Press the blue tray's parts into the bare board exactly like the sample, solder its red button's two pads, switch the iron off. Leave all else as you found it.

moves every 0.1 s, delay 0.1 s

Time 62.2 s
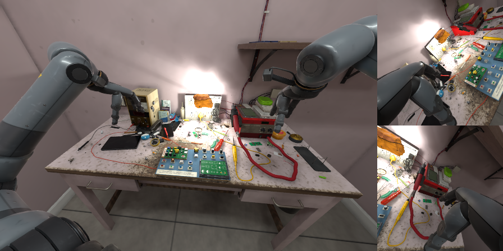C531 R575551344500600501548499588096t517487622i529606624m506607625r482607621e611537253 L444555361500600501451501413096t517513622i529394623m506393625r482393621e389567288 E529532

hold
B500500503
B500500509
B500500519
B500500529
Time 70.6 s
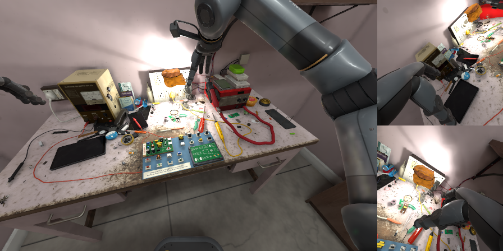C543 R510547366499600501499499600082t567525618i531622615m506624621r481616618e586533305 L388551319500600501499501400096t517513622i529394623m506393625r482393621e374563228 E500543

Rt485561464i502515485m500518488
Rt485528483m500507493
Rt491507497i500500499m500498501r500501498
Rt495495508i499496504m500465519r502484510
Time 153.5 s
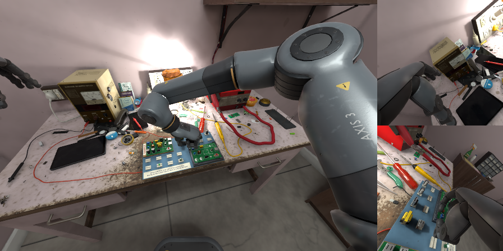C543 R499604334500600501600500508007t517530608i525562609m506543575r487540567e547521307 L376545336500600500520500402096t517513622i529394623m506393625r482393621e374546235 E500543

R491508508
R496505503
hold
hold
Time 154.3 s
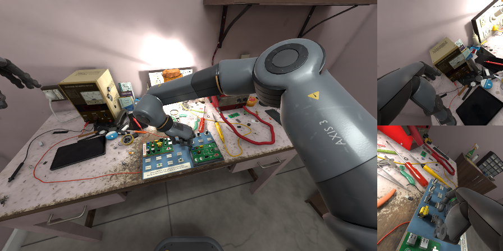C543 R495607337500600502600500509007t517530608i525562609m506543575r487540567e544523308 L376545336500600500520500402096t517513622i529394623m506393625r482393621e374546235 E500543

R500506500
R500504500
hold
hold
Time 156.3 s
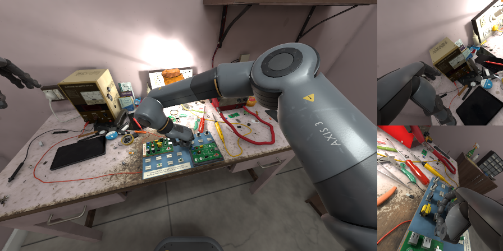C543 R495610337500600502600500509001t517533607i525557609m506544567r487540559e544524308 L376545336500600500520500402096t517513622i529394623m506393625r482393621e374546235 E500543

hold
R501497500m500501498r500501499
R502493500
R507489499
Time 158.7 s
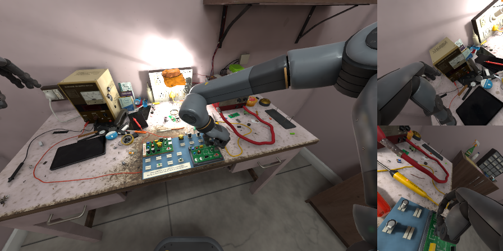C543 R529606334497600501600502507002t517533607i525557609m506545564r487542557e574515302 L376545336500600500520500402096t517513622i529394623m506393625r482393621e374546235 E500543

R500502500
hold
hold
R500502500
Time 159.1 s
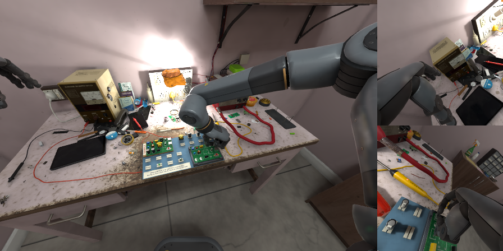C543 R529606335497600501600502507002t517533607i525557609m506545564r487542557e574515302 L376545336500600500520500402096t517513622i529394623m506393625r482393621e374546236 E500543

R500503500500501500500
R500504500
R500504500
hold
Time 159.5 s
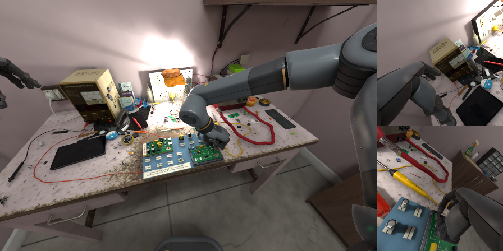C543 R529607335498600501600502506002t517533607i525557609m506545564r487542557e574515303 L376545336500600500520500402096t517513622i529394623m506393625r482393621e374546236 E500543

hold
R500502500t501503499i500497499
R500500500500500500500t500500501i500499500
Rt500499500i500501500
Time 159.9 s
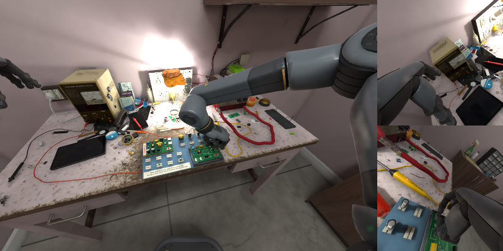C543 R529606335497600501600502506002t517533607i525557609m506545564r487542557e574515302 L376545336500600500520500402096t517513622i529394623m506393625r482393621e374546236 E500543

Rt500498500i500502500
Rt500497500i500503500
R500499500i500504500m500500502r500499502
R500498500t500499500m500500506r500499505
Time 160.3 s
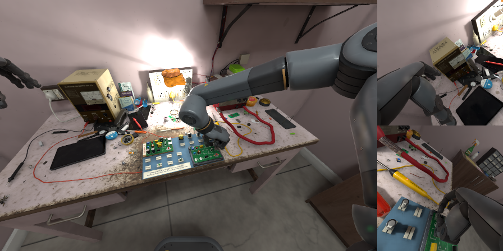C543 R528607334497600501600502506004t517531607i525559609m506545564r487542557e574515302 L376545336500600500520500402096t517513622i529394623m506393625r482393621e374546236 E500543

R500496501i500502500r500498506
R498492507500497500500m500500506r500499506
R497488514500493500500m500500505r500500505
R497490515500483500500m500499505r500500503
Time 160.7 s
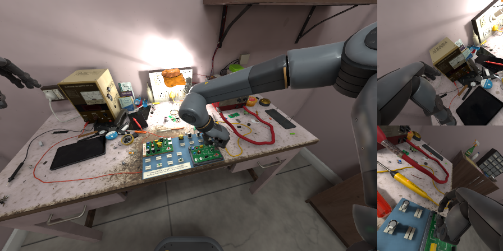C543 R528605336497600501600502508007t517530607i525562609m506544570r487540563e574514302 L376545336500600500520500402096t517513622i529394623m506393625r482393621e374546235 E500543

R497496513501473500500
R497499512501468500500e508491492
R498499512501467499500
R498500512501466499500
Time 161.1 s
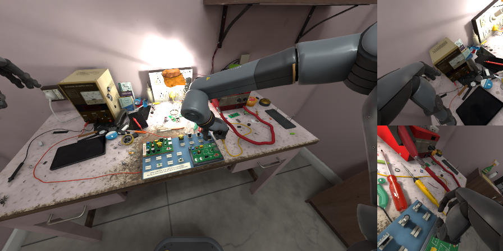C543 R526602343498600501587502548006t517530607i525562609m506543575r487540566e577511299 L376545336500600500520500402096t517513622i529394623m506393625r482393621e374546236 E500543

R497500512501466500500
R498500512501467500500
R498500512501467500500
R498500511501467500500
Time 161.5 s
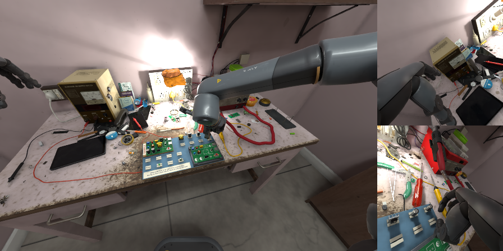C543 R525602348499600501552500586006t517530607i525562609m506543575r487540566e586511295 L376545336500600500520500402096t517513622i529394623m506393625r482393621e374546236 E500543

R497500511500467499500e520502489
R498500511500469499500e518503490
R498500510501473500500e516506492
R498503509501482501500
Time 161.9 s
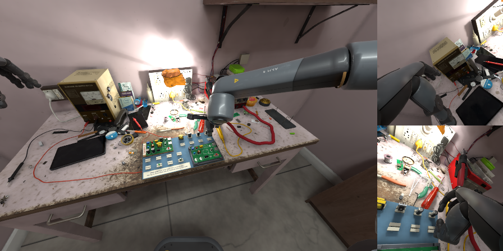C543 R524602353500600501510499599006t517530607i525562609m506543575r487540566e593512291 L376545336500600500520500402096t517513622i529394623m506393625r482393621e374546236 E500543

R499505509500490500500
R500504506500495500500
hold
hold
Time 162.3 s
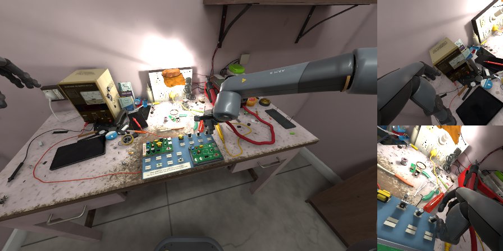C543 R524603356500600501491499600006t517530607i525562609m506543575r487540566e595514291 L376545335500600500520500402096t517513622i529394623m506393625r482393621e374546235 E500543

hold
hold
R500503500
R500506500
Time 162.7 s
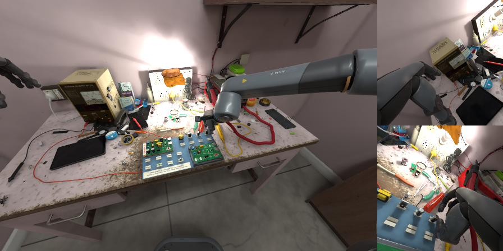C543 R524603356500600501491499600006t517530607i525562609m506543575r487540566e595514291 L376545336500600500520500402096t517513622i529394623m506393625r482393621e374546236 E500543

R500506499
R500504500
R500502500
hold
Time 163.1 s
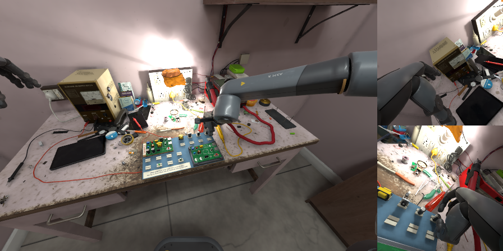C543 R524606356500600501491499600006t517530607i525562609m506543575r487540566e595515292 L376545336500600500520500402096t517513622i529394623m506393625r482393621e374546236 E500543

Rt501503500i500498500
Rt501505500i500495500
hold
Rt500503500i500495500
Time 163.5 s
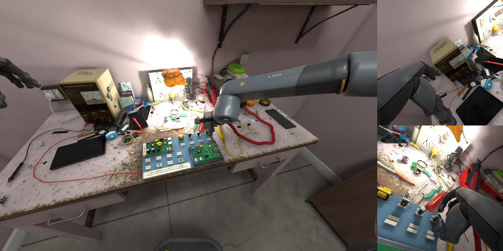C543 R524606356500600501491499600002t517533607i525559609m506543575r487540566e595515292 L376545336500600500520500402096t517513622i529394623m506393625r482393621e374546236 E500543

Rt500502500i500495500
Rt500499499i500499499
Rt501502498i500498498m500500498r500500499
Rt501505497i500496497m500500497r500500497
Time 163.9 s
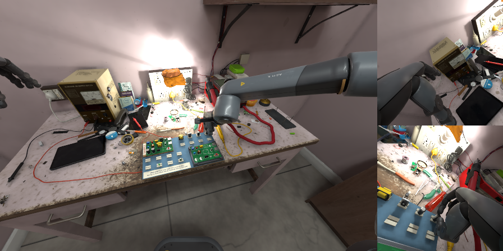C543 R524606356500600501491499600000t517533608i525556609m506543575r487540566e595515292 L376545336500600500520500402096t517513622i529394623m506393625r482393621e374546236 E500543

hold
Rt501506498i500494498m500500497r500500497
Rm500500497r500500497
Ri500494497m500500497
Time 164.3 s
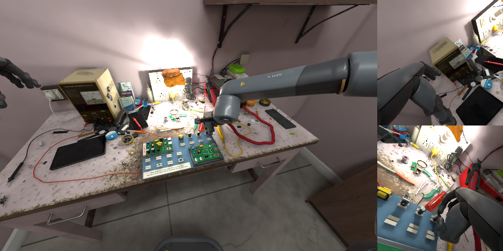C543 R524606356500600501491499600000t517534607i525557609m506543572r487540563e595515292 L376545336500600500520500402096t517513622i529394623m506393625r482393621e374546236 E500543

Rt501507497m500500497r500500497
hold
Rm500500497r500501497
hold
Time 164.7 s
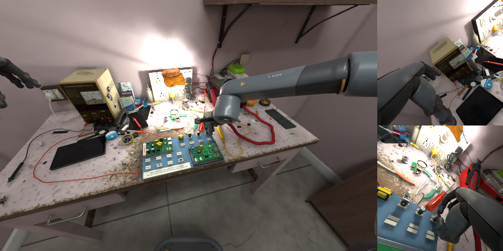C543 R524606356500600501491499600000t517534608i525556609m506544568r487540560e595515292 L376545336500600500520500402096t517513622i529394623m506393625r482393621e374546236 E500543

Rm500500497r500501498
hold
R500497500
R500493499m500501499r500501499
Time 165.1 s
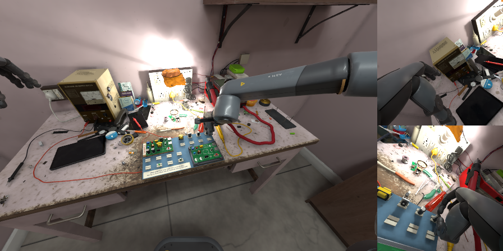C543 R524606356500600501491499600000t517534608i525556609m506544565r487541557e595515292 L376545336500600500520500402096t517513622i529394623m506393625r482393621e374546236 E500543

R499487495
R497483490
R494483479
R492485468
